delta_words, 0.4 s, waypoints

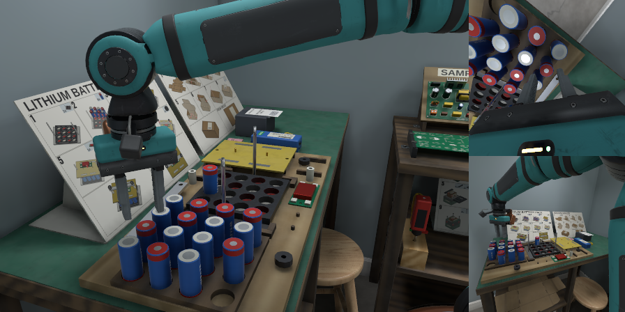R -146 293 505, 0 100 0, -90 0 -44, 40. Camera 1217, 0 38 92, 100 1 0

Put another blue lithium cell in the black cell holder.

R right 1 down 33 away 1 tipaway 0
